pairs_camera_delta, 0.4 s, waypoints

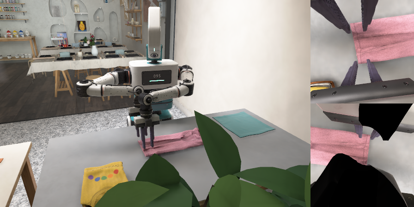R -78 182 1219, 8 99 15, -95 12 -30, 36. L -39 227 1114, 4 97 24, 95 -12 30, 34. Base. Camera 1478, 0 -92 -38

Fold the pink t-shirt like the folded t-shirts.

R: position x=+1 y=+37 z=+16 | L: position x=+2 y=+39 z=+14 grip=-1 | base forward=+0 left=+0 turn_left=+0.0
